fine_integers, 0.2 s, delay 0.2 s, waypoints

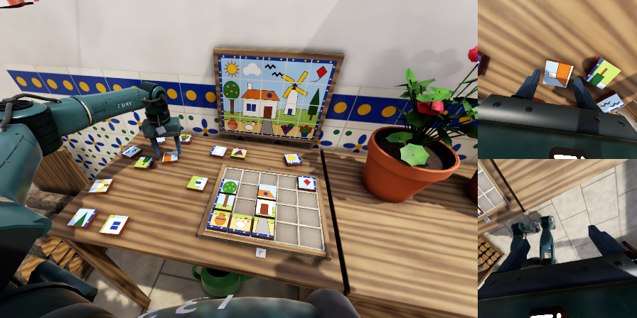R 303 -286 1081, 0 0 -100, 0 -100 0, 110. L 537 470 842, 0 0 -100, -49 87 0, 61. Base. Head 22 41. Camera 107 31 1298, 70 28 -66, 37 -93 0
30280,-28577,108120,-31409,20,-12,11000,53660,47017,84209,7985,-30381,19,6105,0,0,0,3806,7224

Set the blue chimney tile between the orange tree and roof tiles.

30269,-28591,108125,-31414,18,-10,11000,53814,47222,83721,7998,-30403,-39,6105,41,-44,-4,3801,7221
